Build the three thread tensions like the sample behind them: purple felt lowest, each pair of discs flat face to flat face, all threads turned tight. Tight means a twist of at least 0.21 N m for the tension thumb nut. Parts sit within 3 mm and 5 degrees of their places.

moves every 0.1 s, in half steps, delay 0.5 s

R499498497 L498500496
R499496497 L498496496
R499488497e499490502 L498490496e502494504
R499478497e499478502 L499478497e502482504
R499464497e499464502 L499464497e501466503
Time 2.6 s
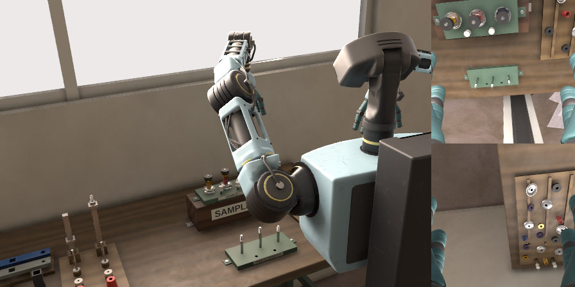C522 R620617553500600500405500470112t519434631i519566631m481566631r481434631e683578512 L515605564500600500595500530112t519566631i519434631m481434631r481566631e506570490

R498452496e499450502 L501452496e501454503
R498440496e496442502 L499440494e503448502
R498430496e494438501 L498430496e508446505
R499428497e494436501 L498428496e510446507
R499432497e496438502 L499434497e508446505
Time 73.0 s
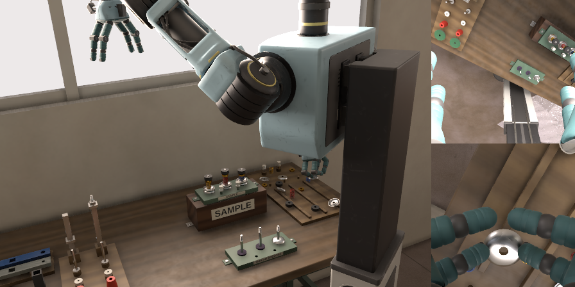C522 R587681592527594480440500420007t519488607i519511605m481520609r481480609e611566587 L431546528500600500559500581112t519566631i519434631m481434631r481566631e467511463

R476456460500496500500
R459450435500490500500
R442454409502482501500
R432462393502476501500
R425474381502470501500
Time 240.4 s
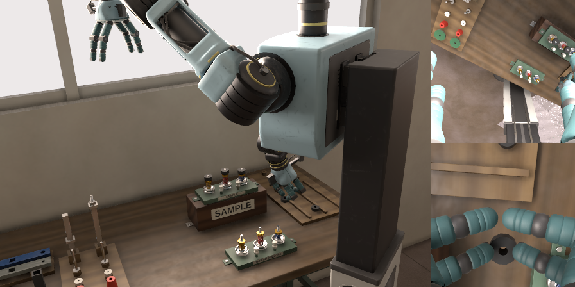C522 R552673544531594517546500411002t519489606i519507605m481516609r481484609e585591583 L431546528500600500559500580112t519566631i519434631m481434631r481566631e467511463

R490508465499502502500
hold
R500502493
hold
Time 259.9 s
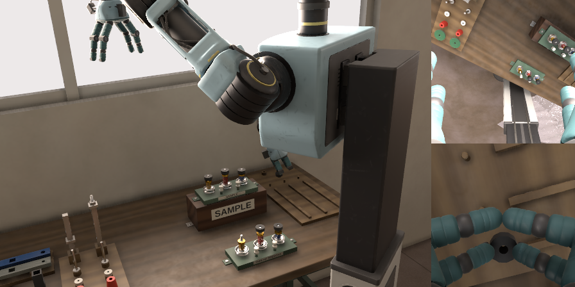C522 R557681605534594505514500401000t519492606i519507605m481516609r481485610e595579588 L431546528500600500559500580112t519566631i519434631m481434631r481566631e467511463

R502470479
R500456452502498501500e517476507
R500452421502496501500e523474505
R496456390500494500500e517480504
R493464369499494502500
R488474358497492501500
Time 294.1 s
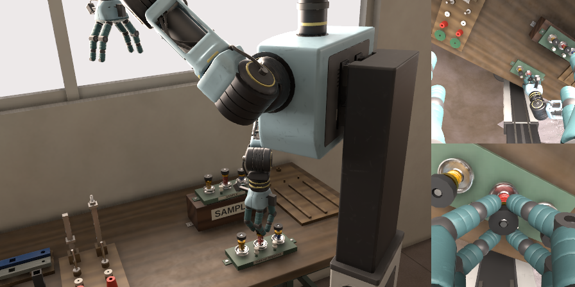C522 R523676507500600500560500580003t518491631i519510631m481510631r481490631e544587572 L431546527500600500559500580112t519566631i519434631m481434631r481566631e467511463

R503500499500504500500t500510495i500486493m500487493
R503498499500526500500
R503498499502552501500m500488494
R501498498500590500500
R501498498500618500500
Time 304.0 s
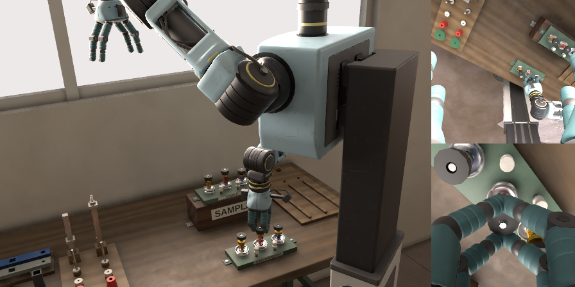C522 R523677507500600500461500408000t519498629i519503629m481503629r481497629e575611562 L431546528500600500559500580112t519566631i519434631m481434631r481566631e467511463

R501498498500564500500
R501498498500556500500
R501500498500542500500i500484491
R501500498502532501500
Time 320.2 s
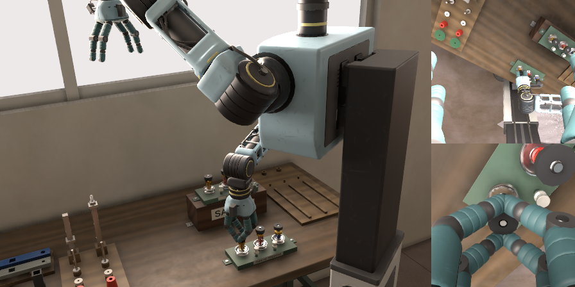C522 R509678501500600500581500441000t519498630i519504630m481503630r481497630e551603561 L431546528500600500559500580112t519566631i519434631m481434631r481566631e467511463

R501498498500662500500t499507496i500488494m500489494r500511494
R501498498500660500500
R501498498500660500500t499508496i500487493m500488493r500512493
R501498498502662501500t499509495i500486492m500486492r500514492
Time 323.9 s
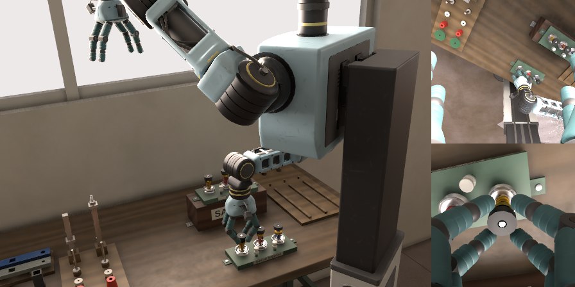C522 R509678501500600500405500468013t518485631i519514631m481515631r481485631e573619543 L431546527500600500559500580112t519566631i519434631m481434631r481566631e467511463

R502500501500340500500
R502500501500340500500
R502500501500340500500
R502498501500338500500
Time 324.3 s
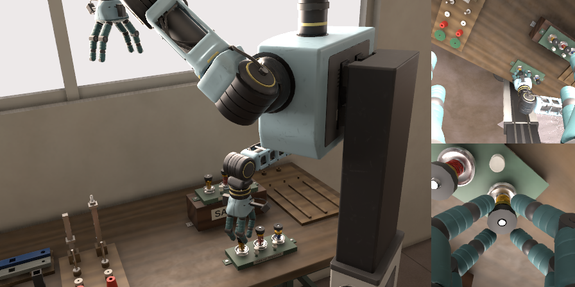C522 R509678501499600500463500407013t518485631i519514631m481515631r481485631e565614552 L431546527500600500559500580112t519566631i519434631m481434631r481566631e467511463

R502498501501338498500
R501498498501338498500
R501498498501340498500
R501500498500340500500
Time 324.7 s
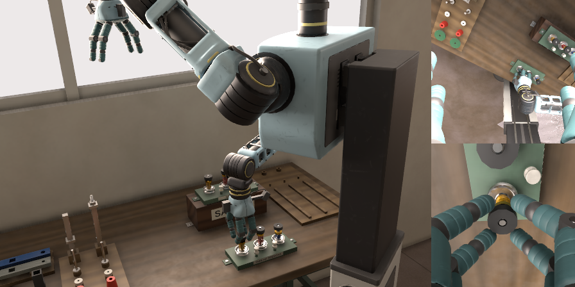C522 R509678501500600500546500411013t518485631i519514631m481515631r481485631e557608558 L431546527500600500559500580112t519566631i519434631m481434631r481566631e467511463

R502500501500344500500t500505500i500495500m500495500r500505500
R502500501500360500500
R502498501501386498500t500505500i500495500m500495500r500505500
R502498501501424498500t500505500i500495500m500495500r500505500
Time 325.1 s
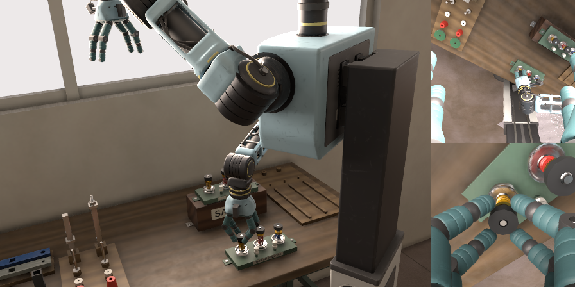C522 R509678501500600500598500478013t518485631i519514631m481515631r481485631e549601562 L431546528500600500559500580112t519566631i519434631m481434631r481566631e467511463

Rt500505500i500495500m500495500r500505500
Rt500505500i500495500m500495500r500505500
Rt500503499i500494498m500494498r500506498
Rt500509496i500486494m500486494r500514494
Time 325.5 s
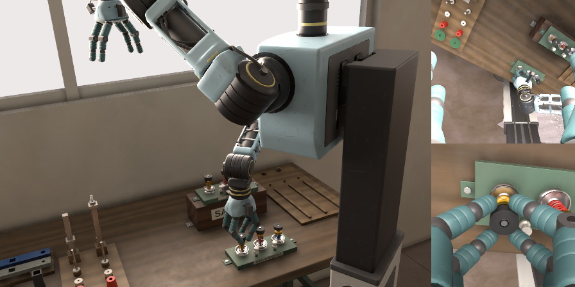C522 R509678501499600500582500557007t518489631i519512631m481512631r481488631e541594564 L431546527500600500559500580112t519566631i519434631m481434631r481566631e467511463

Rt500513493i500479489m500479489r500521489
R501500498500504500500t500514493i500479489m500479489r500521489
R501498498499526502500t500507497i500488494m500487493r500513493
R501498498499556502500i500487493r500513493
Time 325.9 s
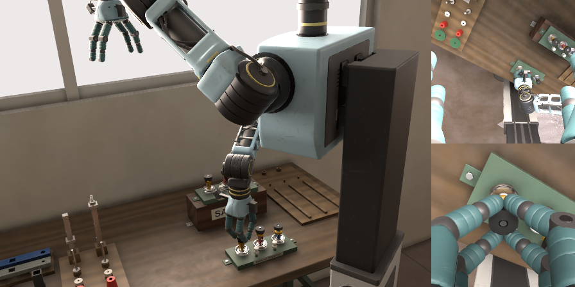C522 R509678501500600500559500581000t518493631i519508632m481508632r481492632e538591563 L431546527500600500559500580112t519566631i519434631m481434631r481566631e467511463

R500498500499594502500i500488494r500512494
R501498498500626500500
R501498498500646500500
R501498498500656500500t499508496i500486493m500486493r500513493
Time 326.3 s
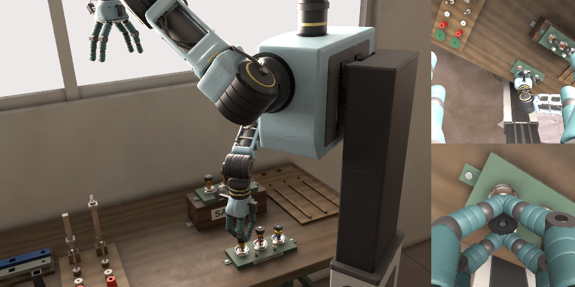C522 R509678501500600500559500581000t519497630i519503630m481503630r481496630e538591563 L431546527500600500559500580112t519566631i519434631m481434631r481566631e467511463

R501498498500660500500i500485492m500485492r500514492
R501498498500662500500t499510495i500483491m500483491r500516491
R501500498500662500500t499509495i500484491
R501498498500662500500m500484491
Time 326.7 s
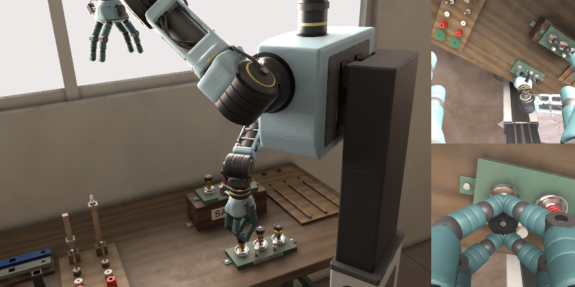C522 R509678501500600500586500551000t519497630i519503631m481504631r481497630e542594564 L431546528500600500559500580112t519566631i519434631m481434631r481566631e467511463

R501500498500660500500r500514492
R501500498500660500500r500515491
R501498498500662500500t499510495i500483490m500483490r500516491
R501498498502662501500m500482490r500517490
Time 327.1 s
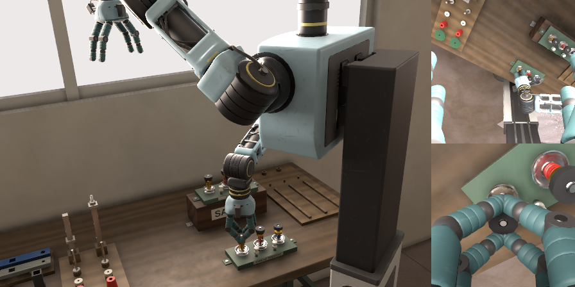C522 R509678501500600500595500470000t519497630i519503631m481503631r481497630e549602562 L431546528500600500559500580112t519566631i519434631m481434631r481566631e467511463

R501498498502662501500
R501498498502662501500
R503498499500662500500m500483490r500516491
R503498499500662500500i500484491
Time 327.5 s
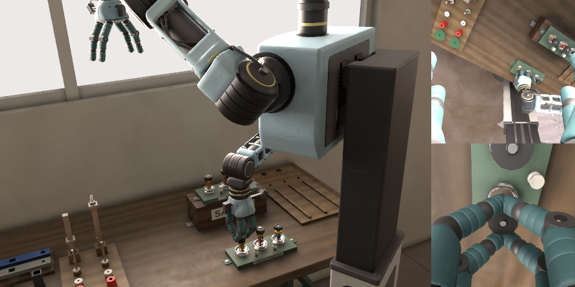C522 R509678501501600500540499408000t519497630i519503630m481503631r481497630e557609558 L431546528500600500559500580112t519566631i519434631m481434631r481566631e467511463

R501498498500660500500
R501498498500660500500m500484491
R501498498502660501500t499510495e541520434
R501498498502662501500
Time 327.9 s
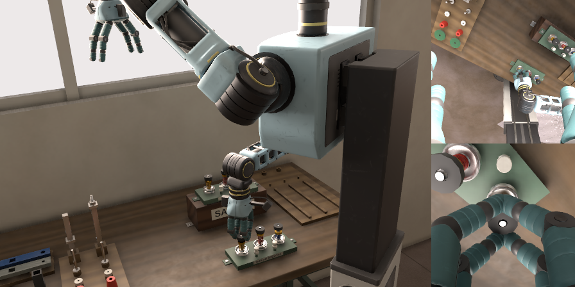C522 R509678501500600500456500410000t519497630i519503630m481503631r481497630e565615551 L431546528500600500559500580112t519566631i519434631m481434631r481566631e467511463

R501498498502662501500r500515491
R501498498500662500500
R501498498500660500500
R501498498500658500500t499510495i500485491e529498416
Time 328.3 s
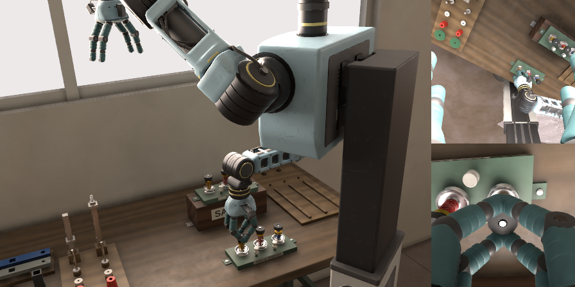C522 R509678501501600499403500475000t519497630i519503630m481503630r481497630e573619542 L431546528500600500559500580112t519566631i519434631m481434631r481566631e467511463

R501498498502640501500t499505497i500491494m500490494r500509495
R501498498502614501500t499496500i500503499m500502499r500497499
R501498498502574501500t499490501i500511501m500510501r500489501
R501498498502540501500t499489501i500513501m500512500r500488501
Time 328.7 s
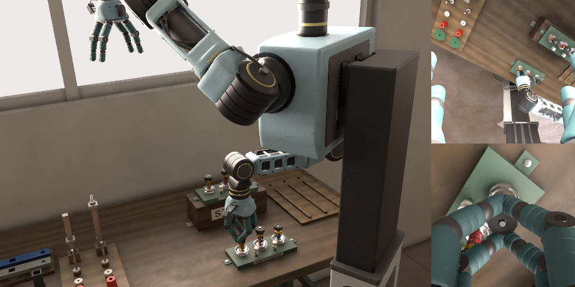C522 R509678501500600500419501558000t519497630i519503630m481503631r481497630e579621531 L431546527500600500559500580112t519566631i519434631m481434631r481566631e467511463

Rt499489502i500513502m500512501r500488502
R501500498500506500500t500495500i500509501r500491501
Rt500499500i500502500m500502500r500497500
Ri500499500m500499500r500501500
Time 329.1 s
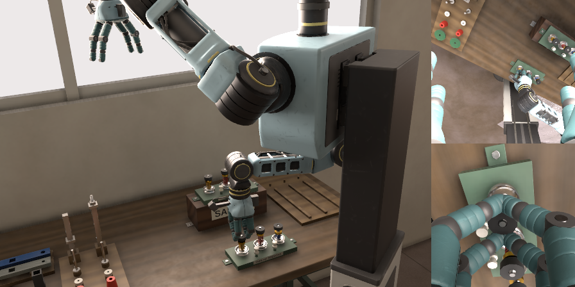C522 R509678501500600499482501598000t519496630i519503630m481504630r481497630e584621518 L431546527500600500559500580112t519566631i519434631m481434631r481566631e467511463

R503498499500496500500t500502500
R503498499500474500500t500501500
R503498499500444500500m500499500
R503500499500404500500
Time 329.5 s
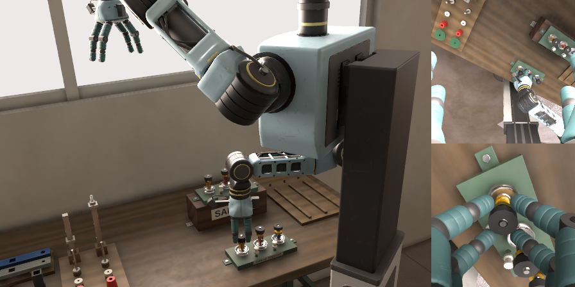C522 R509678501500600500500500600015t518484631i519516631m481516631r481485631e584621515 L431546527500600500559500580112t519566631i519434631m481434631r481566631e467511463

R502500501500374500500
R502500501500354500500e471502588
R502500501500344500500
R503500499500340500500
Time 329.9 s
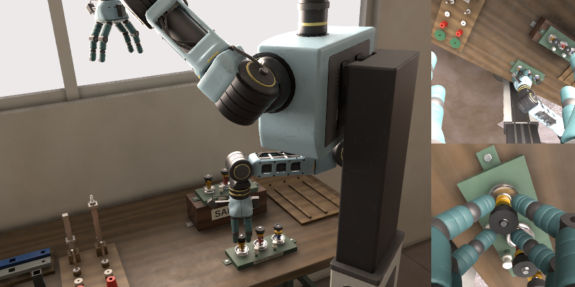C522 R509678501500600500494500600013t518486631i519515631m481515631r481485631e584621516 L431546527500600500559500580112t519566631i519434631m481434631r481566631e467511463

R503500499500340500500
R502500501498340499500
R503500499498340499500
R502500501499340497500
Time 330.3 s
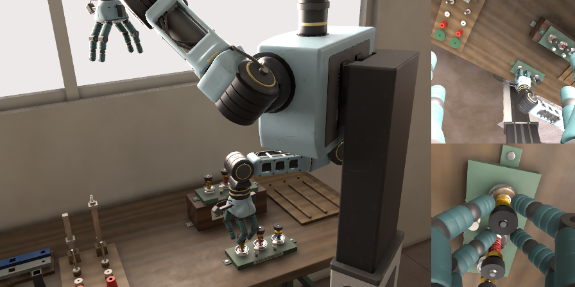C522 R509678501500600500435500576013t518486631i519515631m481514631r481486631e582622525 L431546527500600500559500580112t519566631i519434631m481434631r481566631e467511463

R502500501500340500500
R502500501500340500500
R503500502500340500500
R503498499501338498500
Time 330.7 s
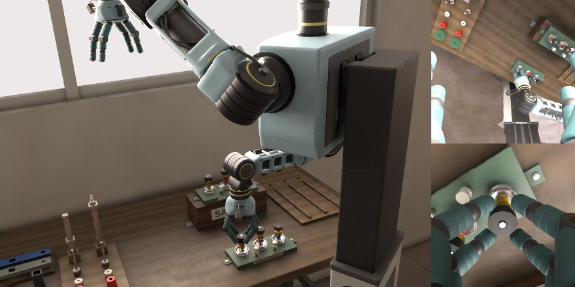C522 R509678501499600500400499500013t518486631i519515631m481514631r481486631e576620538 L431546527500600500559500580112t519566631i519434631m481434631r481566631e467511463

R502498501501338498500
R503498499501338498500
R502500501501340498500
R502500501501340498500
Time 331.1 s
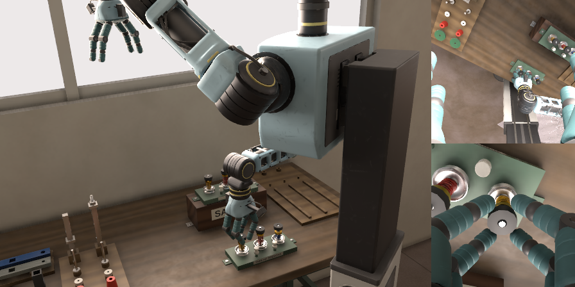C522 R509678501499600500435500424013t518486631i519515631m481514631r481486631e569617548 L431546527500600500559500580112t519566631i519434631m481434631r481566631e467511463

R500500500498340499500
R502500501498340499500
R503498499500340500500
R503498499501340498500
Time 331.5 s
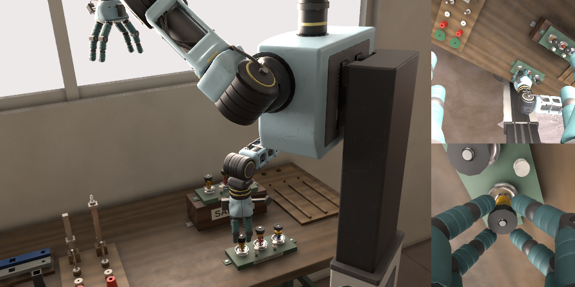C522 R509678501499600500516500401013t518486631i519515631m481514631r481486631e561611556 L431546527500600500559500580112t519566631i519434631m481434631r481566631e467511463

R503498499501338498500
R501500498501338498500
R502500501500342500500t500505500i500495500m500495500r500505500
R502498501500360500500
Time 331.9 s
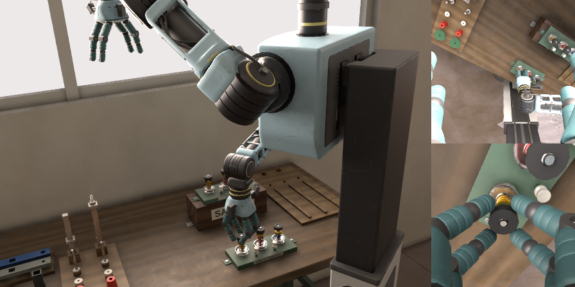C522 R509678501500600500585500448013t518486631i519515631m481514631r481486631e553605561 L431546527500600500559500580112t519566631i519434631m481434631r481566631e467511463

R502498501500386500500t500505500i500495500r500505500
R502498501500426500500t500505500i500495500m500495500r500505500
R502500501500460500500t500505500i500495500m500495500r500501500
Rt500505500i500495500m500495500r500499500
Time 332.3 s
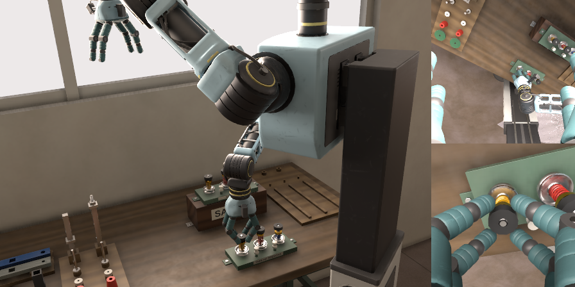C522 R509678501500600500595500531013t518486631i519515631m481514631r481486631e544597563 L431546527500600500559500580112t519566631i519434631m481434631r481566631e467511463

Rt500503499i500496498m500496498r500506498
Rt500508497i500489495m500489495r500514495
R501500498t500510495i500485493m500486493r500518493
R501500498500504500500
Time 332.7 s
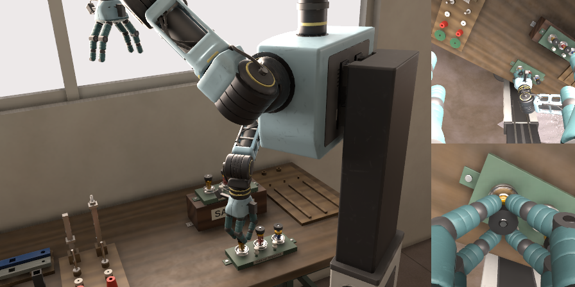C522 R509678501500600500562500578001t518492631i519509631m481509631r481491631e539591563 L431546527500600500559500580112t519566631i519434631m481434631r481566631e467511463

R501498498500526500500t500509495i500487493m500487493r500514493
R501498498500556500500t500507497i500489494m500488494r500512494
R501498498500594500500
R501498498500626500500
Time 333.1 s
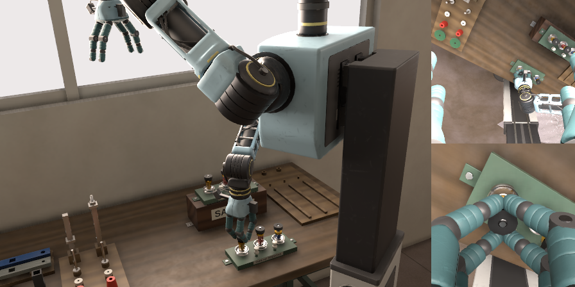C522 R509678501500600500559500581000t519494631i519506631m481505630r481495631e538591564 L431546527500600500559500580112t519566631i519434631m481434631r481566631e467511463

R501498498500646500500i500488494m500487494r500512494
R503498499500656500500t499509495i500486492m500485492r500514492
R503498499500660500500t499510495i500484491m500483491r500516491
R501498498500662500500t499511494m500483490
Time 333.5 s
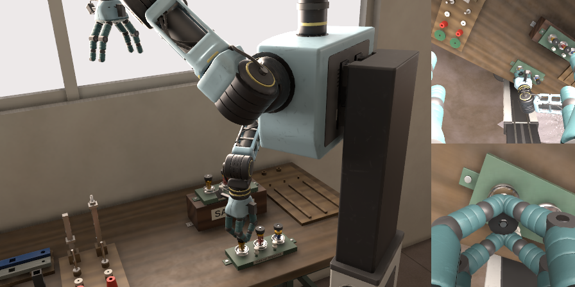C522 R509678501500600500571500570000t519497630i519503630m481504630r481497630e539592563 L431546528500600500559500580112t519566631i519434631m481434631r481566631e467511463

R501498498500662500500i500483491
R501498498500662500500
R501498498502660501500
R503498499502660501500
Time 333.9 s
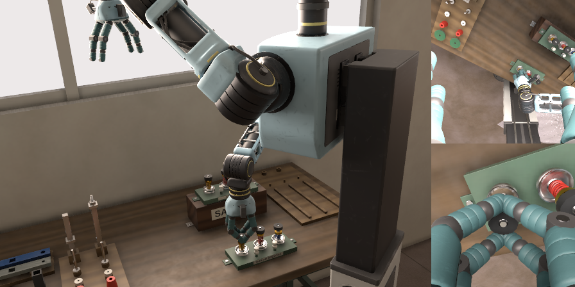C522 R509678501500600500600500502000t520497630i519504630m481504630r481498630e545598563 L431546528500600500559500580112t519566631i519434631m481434631r481566631e467511463

R501498498502662501500
R501498498500662500500
R501498498500662500500
R503498499500660500500i500483490
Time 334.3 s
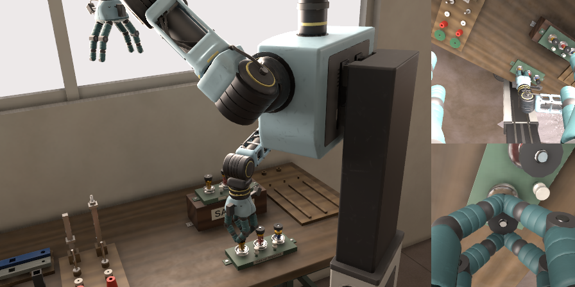C522 R509678501500600499566499425000t520497630i519504630m481504630r481498630e553605560 L431546528500600500559500580112t519566631i519434631m481434631r481566631e467511463

R503498499500660500500m500483491
R501500498502662501500
R501498498502662501500e545526443
R501498498502662501500
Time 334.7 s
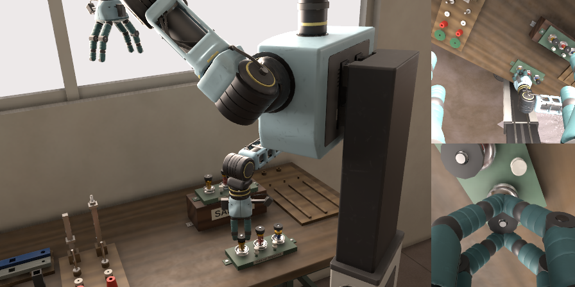C522 R509678501500600500486500401000t520497630i519504630m481504630r481498630e561612555 L431546528500600500559500580112t519566631i519434631m481434631r481566631e467511463

R503498499500660500500
R501498498500660500500
R501498498500662500500
R501500498502662501500
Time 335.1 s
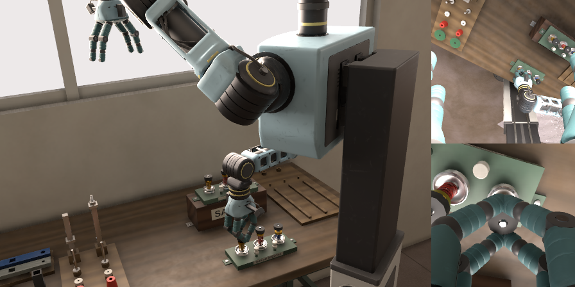C522 R509678501500600500416500446000t520497630i519504630m481503630r481498630e569617547 L431546527500600500559500580112t519566631i519434631m481434631r481566631e467511463

R501498498502662501500
R502498497502658501500t499511494e531500417
R502500497502640501500t499506497i500490494m500490494r500510494
R501500498502614501500t499496500i500502499m500501499r500498499
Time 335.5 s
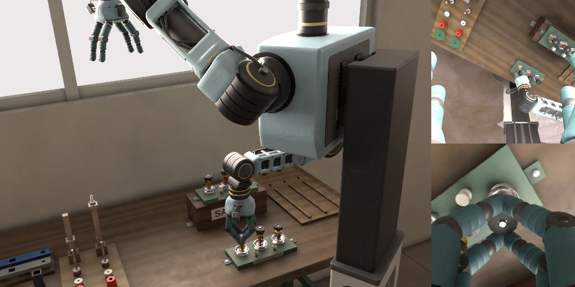C522 R509678501501600500404501529000t520497630i519503630m481503630r481498630e576620537 L431546528500600500559500580112t519566631i519434631m481434631r481566631e467511463

R501498498502574501500t499490501i500510501m500510500r500489501
R501498498t499489501i500512502m500511501r500487502
Rt499489501i500513502m500512501r500487502
Rt500496500i500509501m500507501r500491501
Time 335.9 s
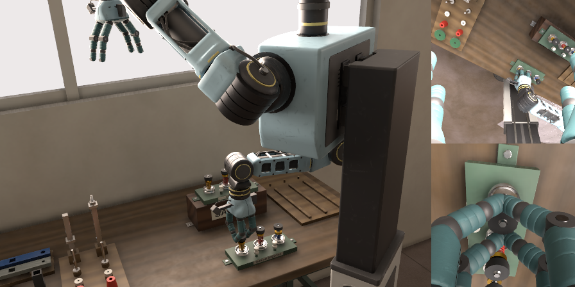C522 R509678501501600500459501591000t520497630i519503630m481504630r481498630e582622524 L431546527500600500559500580112t519566631i519434631m481434631r481566631e467511463

R501500498500502500500i500503500m500502500r500497500
Rt500501500i500499500m500499500r500501500
Rt500501500
R503498499500496500500
